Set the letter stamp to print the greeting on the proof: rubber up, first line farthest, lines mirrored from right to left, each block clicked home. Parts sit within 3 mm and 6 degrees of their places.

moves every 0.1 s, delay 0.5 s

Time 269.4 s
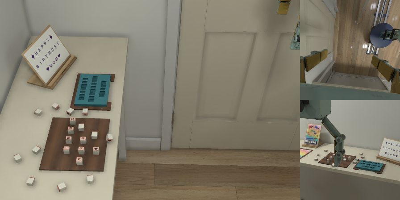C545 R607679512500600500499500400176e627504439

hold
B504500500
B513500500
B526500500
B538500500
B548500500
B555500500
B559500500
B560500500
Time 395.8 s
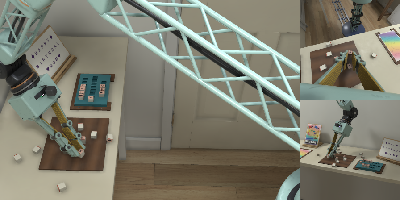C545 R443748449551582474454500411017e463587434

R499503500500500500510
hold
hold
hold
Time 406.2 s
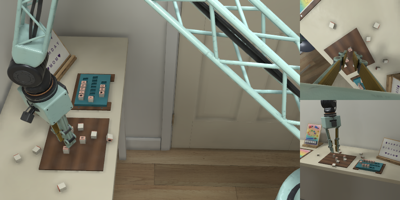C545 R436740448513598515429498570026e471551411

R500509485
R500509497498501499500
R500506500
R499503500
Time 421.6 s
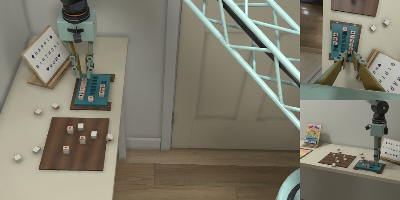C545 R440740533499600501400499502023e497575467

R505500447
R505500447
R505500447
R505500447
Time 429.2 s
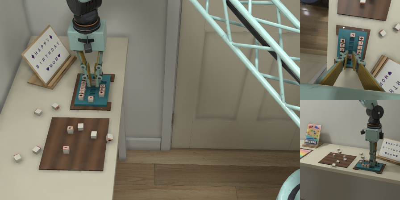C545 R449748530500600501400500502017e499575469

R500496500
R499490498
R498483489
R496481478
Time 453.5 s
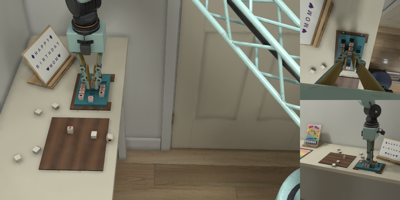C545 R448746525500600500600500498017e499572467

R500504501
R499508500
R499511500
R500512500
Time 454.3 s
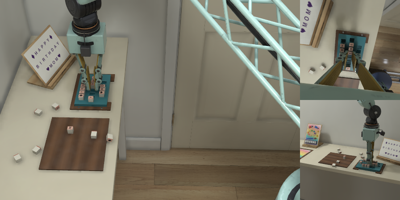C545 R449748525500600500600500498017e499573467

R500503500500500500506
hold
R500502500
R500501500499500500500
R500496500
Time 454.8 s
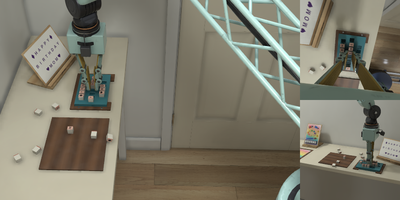C545 R449748525500600500600500498017e499573467

R500490498
R498483490
R494481479
R491488464
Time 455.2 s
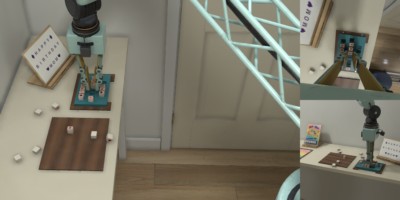C545 R449748525500600500600500498022e499573467

R488496454500500499503
R487501448500500499503
R487500448
R487499449
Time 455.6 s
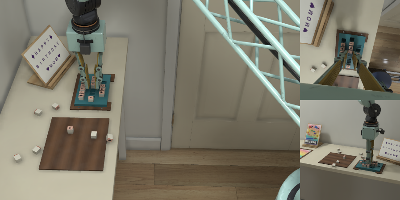C545 R448744523499600500600501498023e499570465

R487500449
R487501449
R488502454498501500500
R492506469
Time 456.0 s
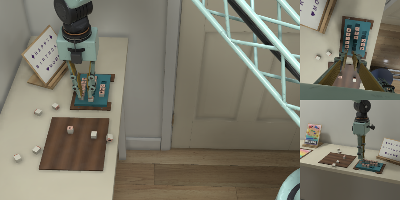C545 R443741505500600501600500498026e494562455

R497509486
R499509497
R500506500
R500503501
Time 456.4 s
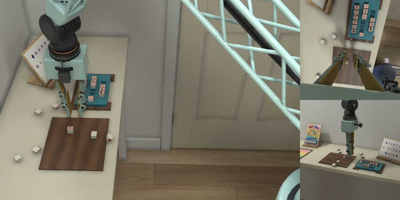C545 R438741483500600502600500498026e487556442

hold
hold
hold
R499503501500499500500
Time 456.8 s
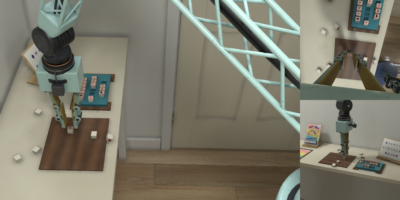C545 R436744475500600501600500497026e483558439

R498507502500498500500
R499509502
R500508501
R500506500
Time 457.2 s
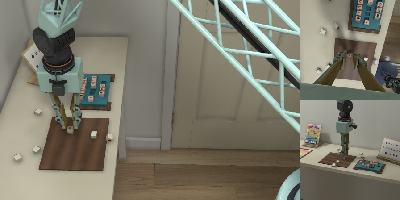C545 R436745475500600500600500497026e483558439

hold
R500501500
R500500500500500500483
hold
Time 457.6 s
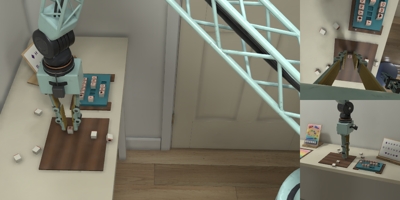C545 R435748476500600500600500499026e482561440

hold
hold
hold
hold
R500499500
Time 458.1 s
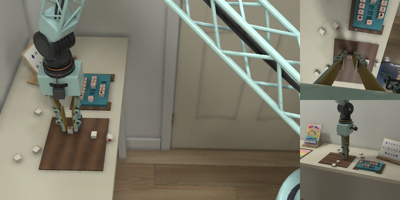C545 R435749476500600500600500499026e482562441

R500494500
R500487501
R503480508
R507479517
R513486530
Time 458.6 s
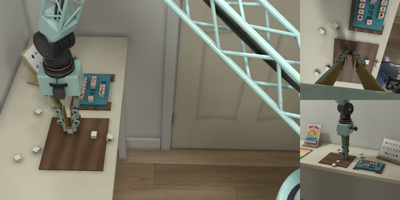C545 R435749475500600500600500499017e482561441

R516495541
R518501547
R519501547
R519500546
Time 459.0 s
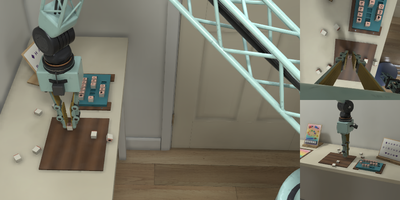C545 R436742478500600500600500499017e486556441

R519500546
R518500546
R518501546
R518500546
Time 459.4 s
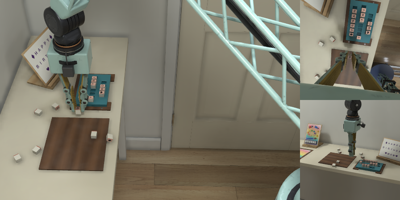C545 R442740492500600498600500499017e491558449

R517500544
R513502531
R507505517
R502507506
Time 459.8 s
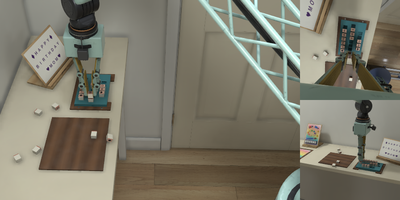C545 R451740515500600498600500499017e501564463

R500509501
R500509500
R500507499
R500504499
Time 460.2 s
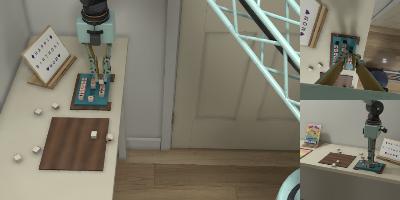C545 R458741530500600498600500499017e506568470

hold
R500501500
hold
hold
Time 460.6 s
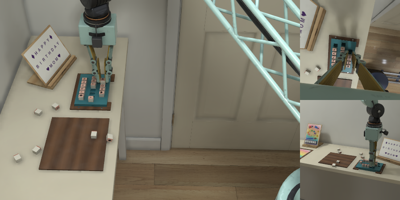C545 R458744531500600500600500499017e505570471

hold
R500501500
R500503501
R499504501500501500500
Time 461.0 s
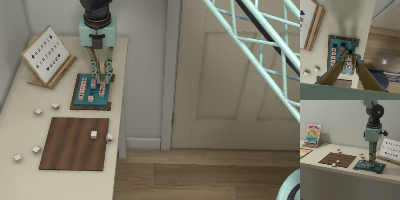C545 R458745531500600500600500499017e505571471

R499503501
R500501500
R500500499
R501501499
R501501501
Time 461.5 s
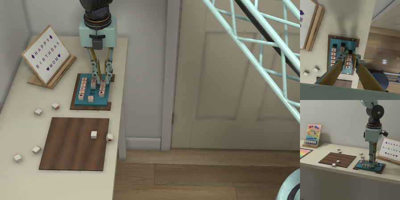C545 R458746531500600500600500499017e505571471

R501502501
R500504500
R499508500
R499511500
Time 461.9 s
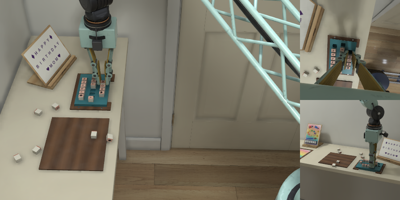C545 R458747531500600500600500498017e505572471

R500511500
hold
hold
R500507500
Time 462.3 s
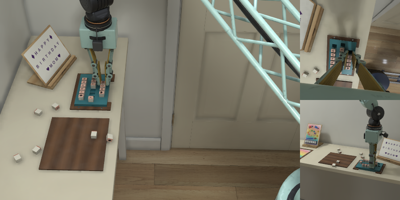C545 R458748531500600500600500498017e504573472

R500503500501500500510
R500503500501500500506
hold
hold
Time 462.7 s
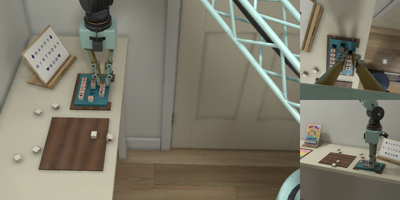C545 R458748531500600499600500498017e504573472

R500500500
R500495500
R499489498499500500500
R499485487495500500500
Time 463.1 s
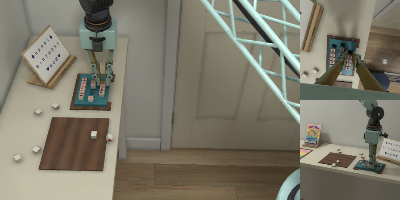C545 R458748531500600500600500498023e504573472

R499487474490500500500
R499493463485500500500
R499498457482500500500
R499500455481500500500
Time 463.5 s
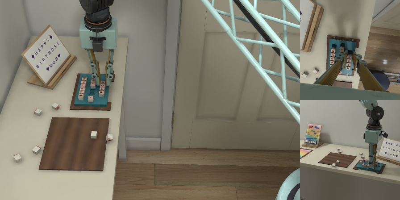C545 R458747531500600500600500498023e505572471

R498500455480500500503
R498500455480500501500
R498501455479501501500
R499500454479501501500
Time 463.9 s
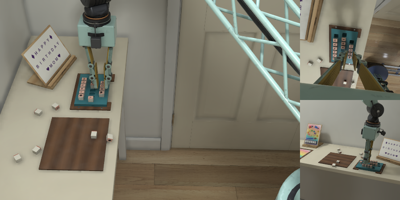C545 R457742517500598482600500498023e505570471

R499501455480500501500
R498501455480500501500
R498500457480501501500
R499502468484501500500
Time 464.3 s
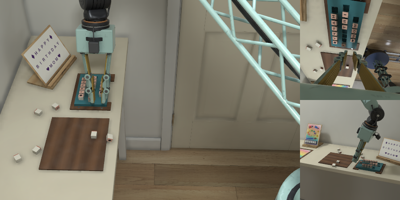C545 R456742500499592461600500498026e504574472

R500502481490500500500
R500504491494500501500
R500505497
hold
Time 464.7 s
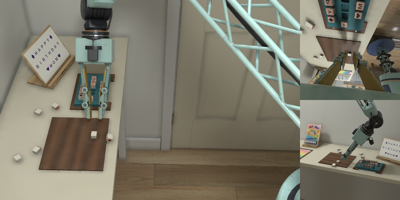C545 R455742479498577436600500497026e502584475

hold
hold
R500508501
R500516501500499500500
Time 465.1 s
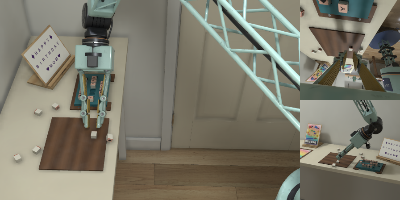C545 R455743474498571430600500497026e501588477

R500516501
R500510500
R501506500501500500500
R500504500
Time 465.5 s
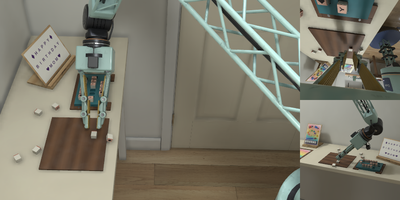C545 R455745474498571429600500497026e501591478

hold
R500500500500500500484
hold
R500500500
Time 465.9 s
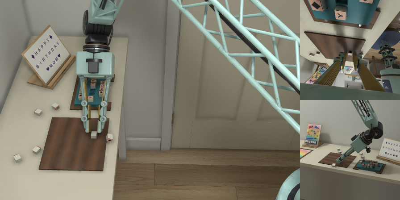C545 R455750474499570429600500498026e500595479

hold
R500499500
R500493500
R500486500501501500500
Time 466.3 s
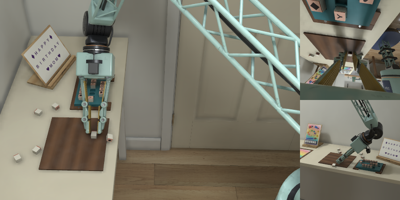C545 R455750474499570429600500498020e500596479

R500480501503504500500
R499480501505508500500
R499486502508512499500
R499495502510514498500
R498499502511516498500
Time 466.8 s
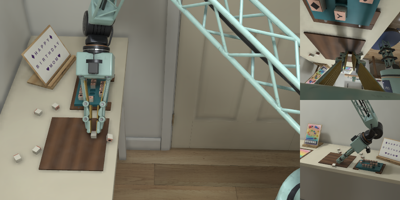C545 R455749474498570429600500498017e500595478

R498500502511516497500
R499499502511516496500
R498500503511516495500
R499499502511516495500
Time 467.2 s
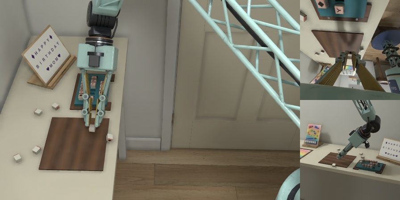C545 R455742475491575435599500487017e504581476

R499500502510515494500
R498500502510515494500
R498500502510516493500
R499499502509516492500
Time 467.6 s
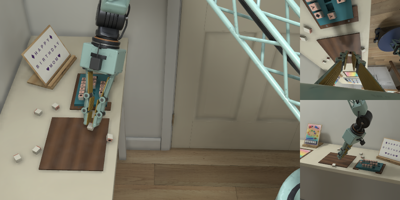C545 R454742475480585451593500463017e507568471

R499499502509516492500
R498501502508515491500
R498500501507514491500
R499500501506513491500
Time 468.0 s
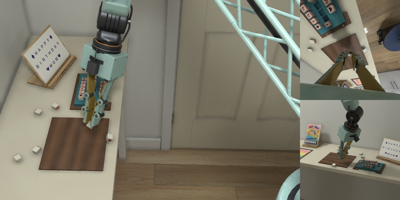C545 R454742477477592468582500442017e506558463

R499501501505513492500
R499500501505512493500
R499501501505512492500
R499500501505512492500
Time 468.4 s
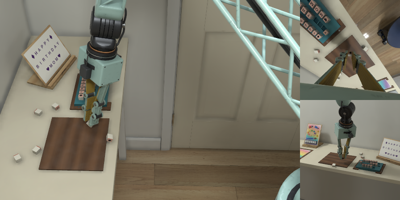C545 R453742478483598486563500423017e501552453

R499500502504513491500
R499500502504514490500
R499501502504515490500
R499501502504515489500
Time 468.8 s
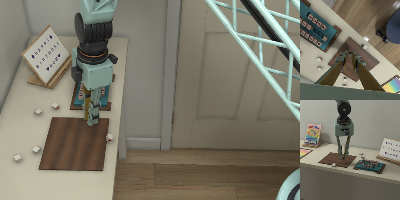C545 R453742478492600495548500412017e496551447

R500500502503516489500
R499500501502516488500
R499500501501516488500
R499501501500516488500
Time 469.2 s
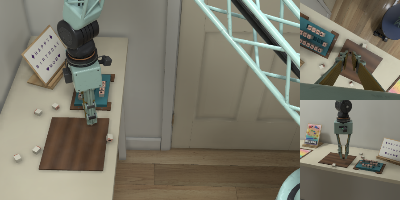C545 R452742479502600500532499405017e491552444

R500500502500516489500
R499501501499516489500
R499501501498516489500
R499501500497516489500
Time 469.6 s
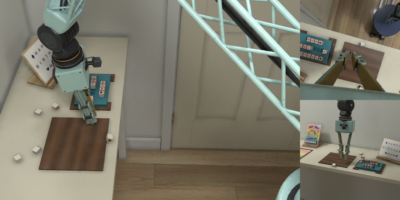C545 R452742480518598502509500400017e485558441

R499501501497516490500
R499501501496517490500
R499501501495517490500
R499501501494516490500
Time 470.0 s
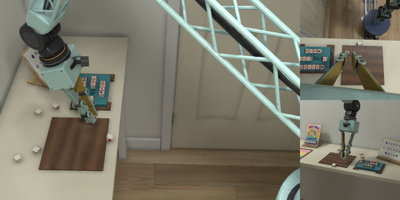C545 R452741480534594495485500401017e479567442

R499501500494516490500
R499502500493517491500
R499504501492516492500
R500509501492515493500
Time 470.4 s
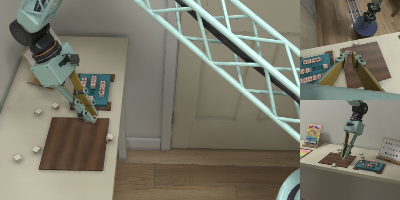C545 R451741481545587482461501408017e476580448

R500514500493512494500
R500516499496507497500
R500513499
hold
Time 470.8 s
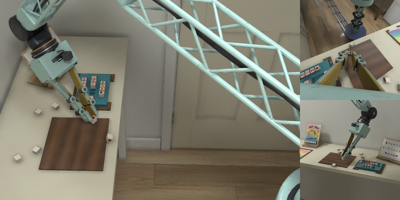C545 R450741481551577462438502421017e476600458

R500502500
hold
hold
R500504500
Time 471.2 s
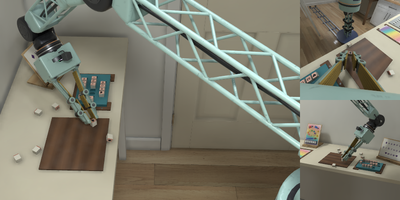C545 R450747481550570449428501431017e476614463

R500507500
R500506500
R500503500500500501510
hold
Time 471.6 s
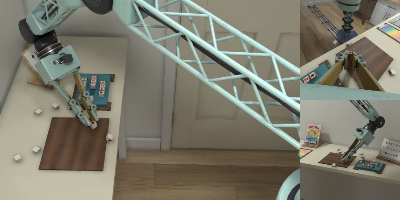C545 R450747481549571449428501431017e476613463

hold
hold
hold
R500500500502500502500
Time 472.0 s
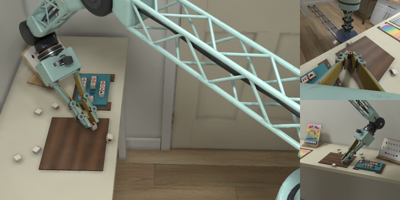C545 R450749481550570449428501431017e476615463

R501499499505500505500
R501498498509500509500
R501497499512500511500
R501496499514500513500
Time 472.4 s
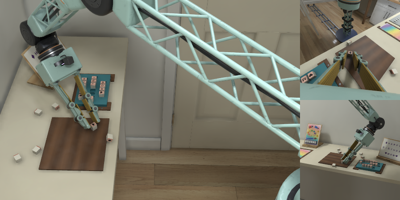C545 R450750481549571449428500431027e477614463

R501496499514500514500
R502496498514500513500
R502497498513500513500
R501497498513500513500
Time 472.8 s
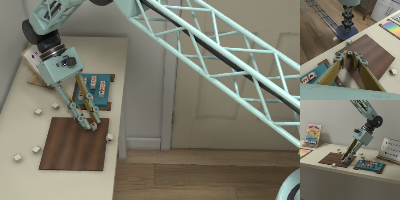C545 R451750481542579456428500431027e479599460

R502498499514500513500
R501499499514500513500
R501499499513500512500
R501498499510500509500
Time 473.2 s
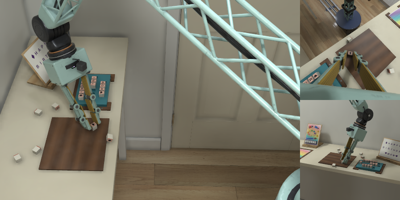C545 R452749480527592472428500431027e484575454

R501499499507500507500
R500501500
R500502500
R499502500
